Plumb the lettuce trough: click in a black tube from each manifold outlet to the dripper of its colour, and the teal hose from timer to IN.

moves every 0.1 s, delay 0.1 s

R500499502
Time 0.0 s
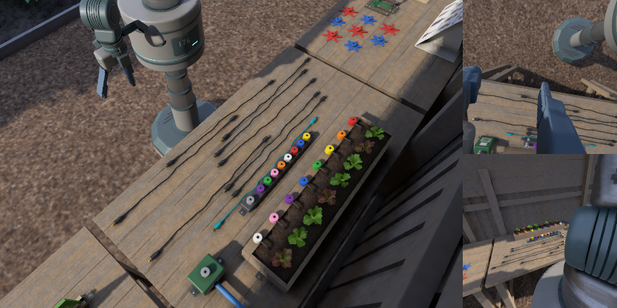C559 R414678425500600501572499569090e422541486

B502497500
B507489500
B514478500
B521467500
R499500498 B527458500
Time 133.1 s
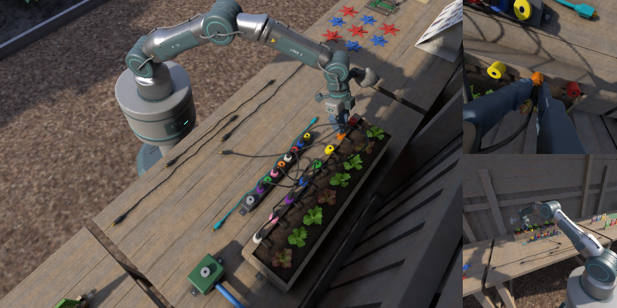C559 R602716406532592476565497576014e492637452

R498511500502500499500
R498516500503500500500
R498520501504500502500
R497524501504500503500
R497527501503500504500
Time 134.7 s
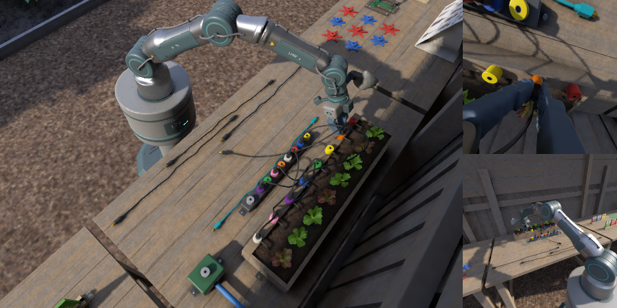C559 R602719406533592479565494576013e492637451

hold
hold
R498498500
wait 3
R498498500500500500510
R498498500500500500506
hold
hold
R496494500
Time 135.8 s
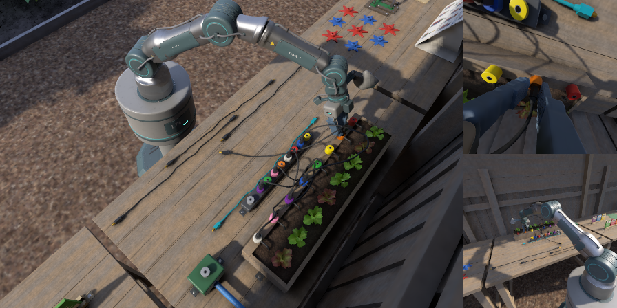C559 R602719406533592479564494576019e492637451

R491479504500500499500
R483463507
R475452510502498501500
R470453512505495504500
R466456511508492508500
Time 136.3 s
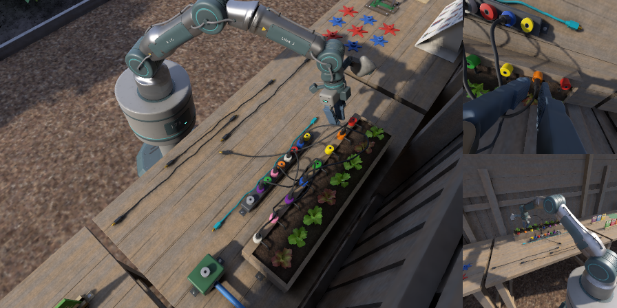C559 R594703409533592482563493578019e485628453

R462460509510490511500
R459467507511489512500
R457474506511489513500
R455480504511489514500
R453486503510489515529
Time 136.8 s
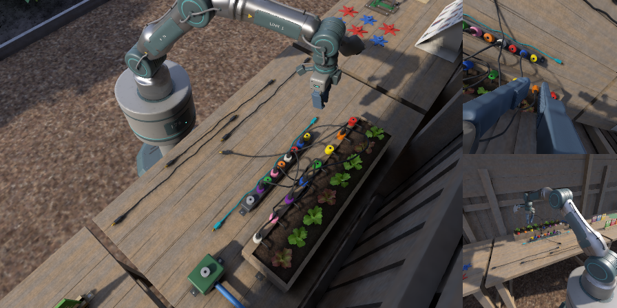C559 R574686413516599503549490586019e477621451

R452494501509489515500
R452499500509488515500
R451505498508488516500
R451510497508489516500
R452514495507489516500
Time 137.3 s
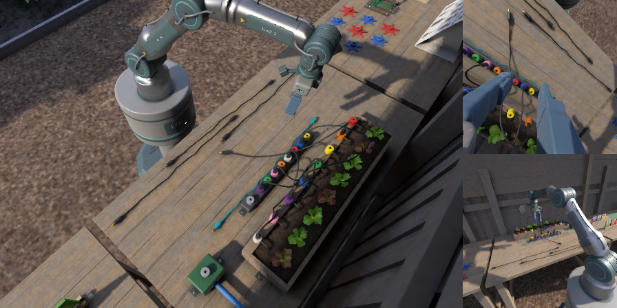C559 R549685413488598518534487593048e473620447

R452518494506489517500
R453522493505489517500
R454525493505490517500
R455527493504490517500
R456530492503489518500
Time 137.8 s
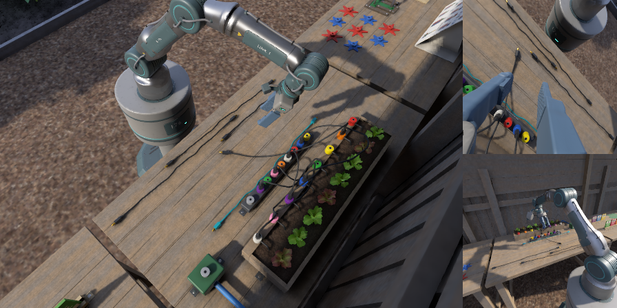C559 R525695409457587522519485597048e472620443

R458531492502489518500
R461532491501489517500
R464533491500489517500
R466533492500490518500
R470532493499490518500
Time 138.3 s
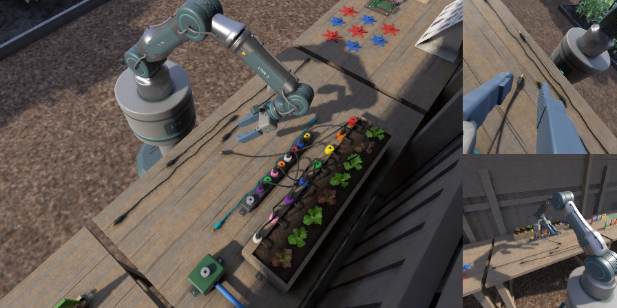C559 R505712404429569512504487599048e476625441

R473530493498490517500
R477528494497489516500
R480528495497490515500
R485527496498493511500
R489525497499496507500
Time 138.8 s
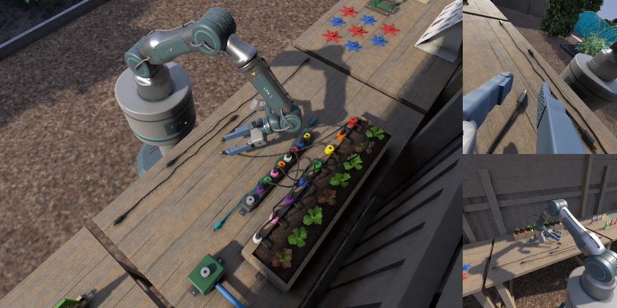C559 R492729401410544496490490599048e486636439

R494514499499498503500
R497504500
hold
hold
R500501494500499500477
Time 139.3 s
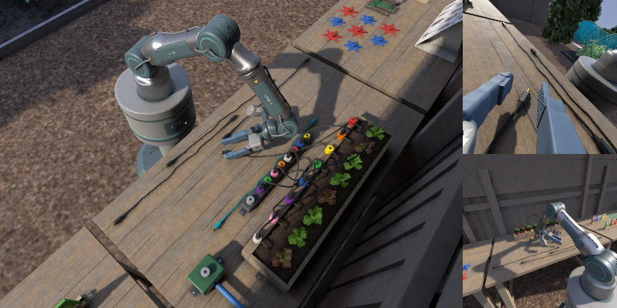C559 R490734400409540493488491599048e489641438

R501503489500498500500
R500507492
R499509497500499499500
R499509500
R499507500500499500497
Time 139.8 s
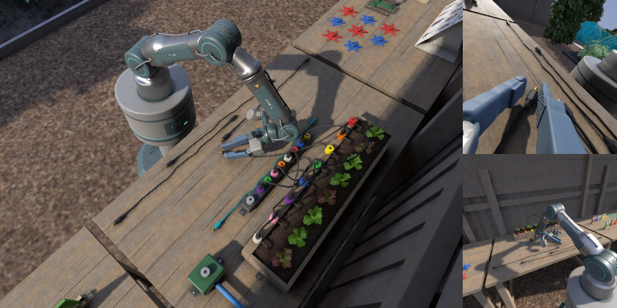C559 R491738397409541491486490599025e490644436

R499506500500500500500
R499506500
hold
hold
R499502500501500500488
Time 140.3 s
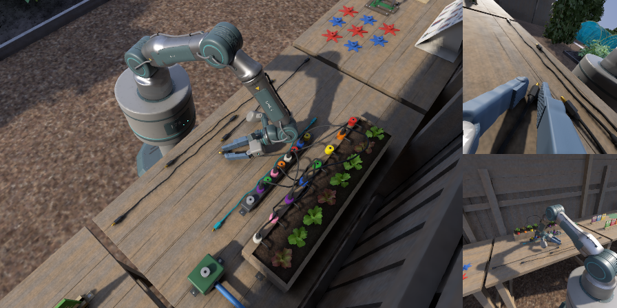C559 R491740397409540491486491599022e491646436

hold
hold
hold
R498501502500500499494
R498501502500500499504
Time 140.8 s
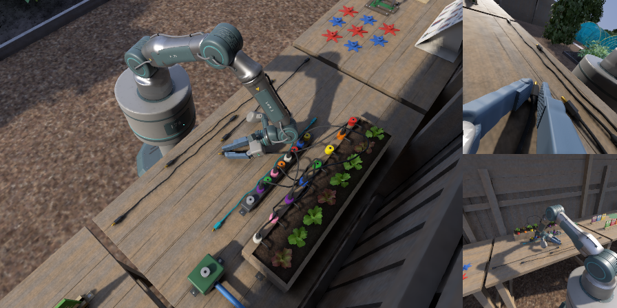C559 R491740397409540491486491599014e491647435

hold
hold
hold
hold
hold
R503489502502502496500
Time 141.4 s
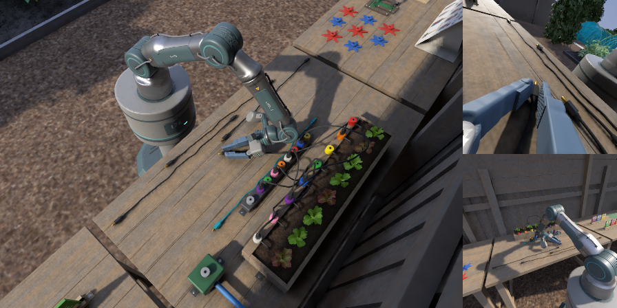C559 R491740397409540490486491599014e491646436

R508478503503505493500
R508474503502509489500
R506479503502511487500
R506481504502512485500
R506482505502512484500
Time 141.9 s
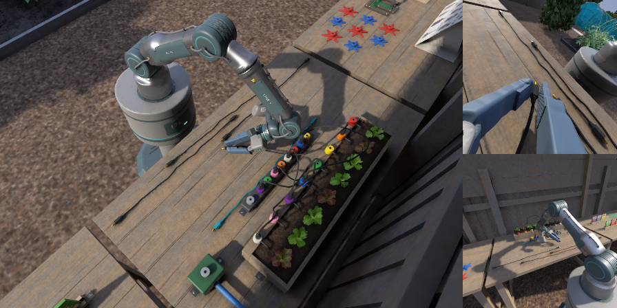C559 R495732398415553502495489599014e485638435

R505483505501512484500
R505484506500512485500
R506485506499512485500
R507485506498512485500
R507486505498512485500
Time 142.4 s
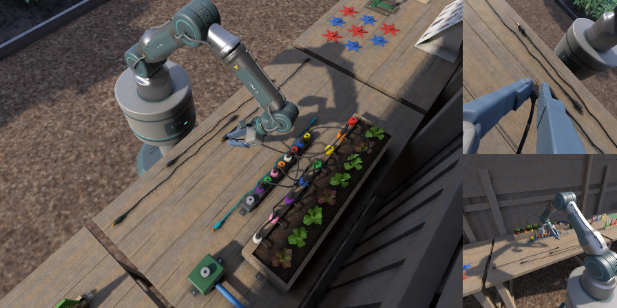C559 R498723401436574519514486598014e473625436

R507487505497512485500
R508488504496512485500
R509489503495512485500
R510491502495512486500
R510491502494512486500
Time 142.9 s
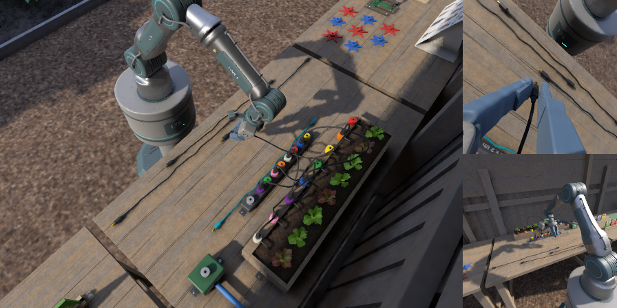C559 R503717403464590525532486594014e461614440

R512493501493512486500
R512493500493512487500
R514495498492512487500
R515496496491512488500
R516498495491512488500
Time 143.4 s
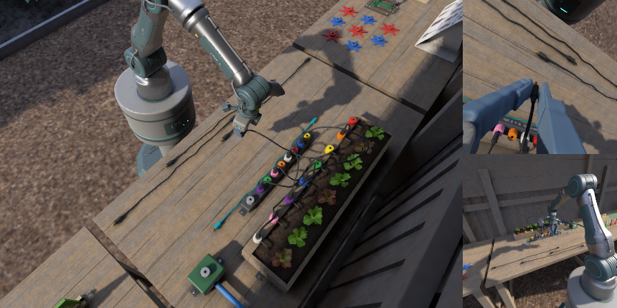C559 R510714403492598519549487586014e451606446

R518499493490512488500
R520500491490513489500
R521502490489513489500
R522504488489512490500
R524504486488512490500
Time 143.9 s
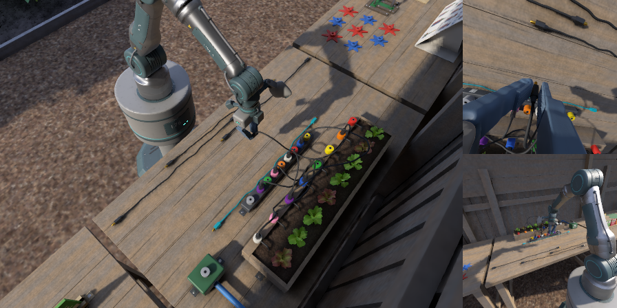C559 R520715399515599500566490574014e447603451

R525507482488513491500
R528508480488513492500
R533511476489511493500
R536514472491508494500
R532514473494504497500
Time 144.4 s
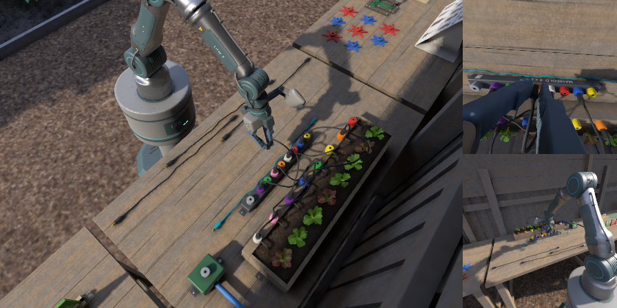C559 R535720389526593475580493559014e453606450

R525511478
R513505488
hold
hold
hold
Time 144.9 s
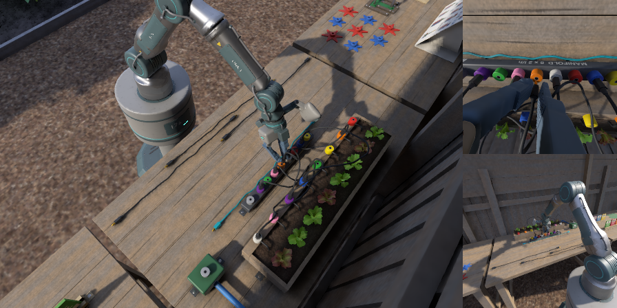C559 R547725380528591470582494557014e463613445

hold
R500501500
R499503501
R499504501
R499504501
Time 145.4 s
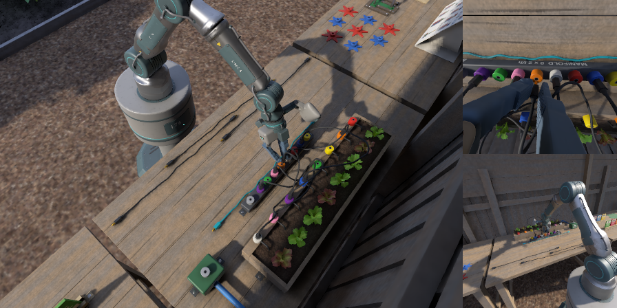C559 R547726380528591470582494557014e463613445

R499504500
R499504500500500499490
R499505500
R499506501
R498509501
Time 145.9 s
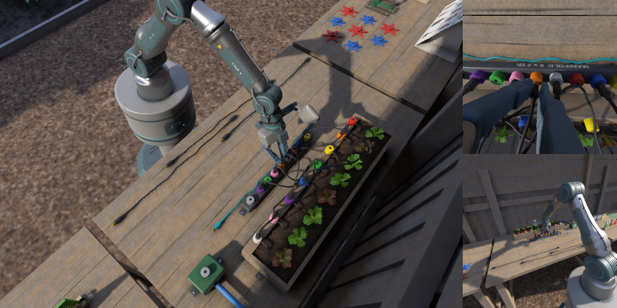C559 R547728380529591469582493557014e464614444

R498512501
R497516501502500502500
R496519502503501503500
R495523502504501504500
R495525503504500504500
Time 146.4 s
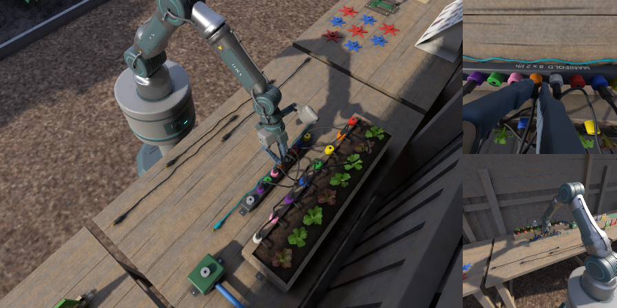C559 R547730380529590469582493557013e465615443

R495525503
R495524503
R497512501503500502500
R498505501502501501500
R499501500501501500500
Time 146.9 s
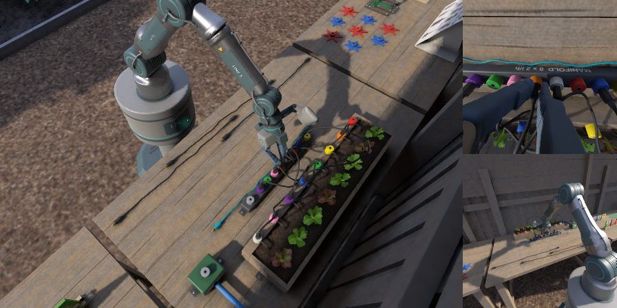C559 R547731380529591469582493557013e465615443

R499497500
R499497500500500499500
hold
hold
R499497500500500500510
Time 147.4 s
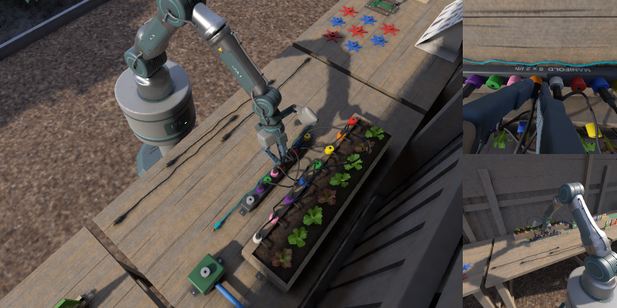C559 R547731380529591470582493557013e465615443

R499497500500500500507
hold
hold
hold
hold
R499497500
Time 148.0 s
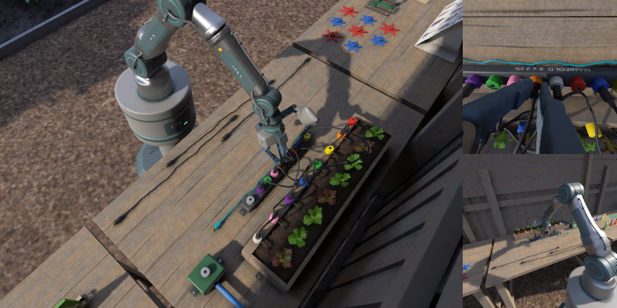C559 R547731380529591470582492557020e465615443

hold
R498497501
R494484506
R490469513
R488458521502502501500
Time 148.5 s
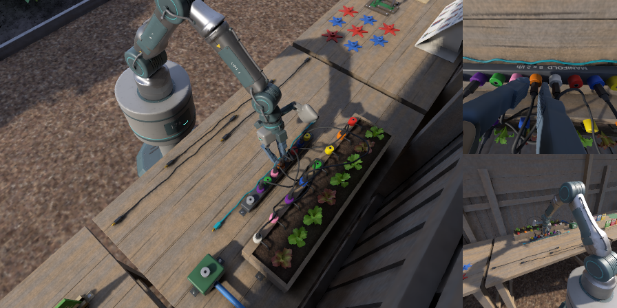C559 R545726382529591470582493557020e463613444

R489456527505504502500
R492457532508506504500
R495460536512508505528
R499464542514509506500
R502468547515509505500
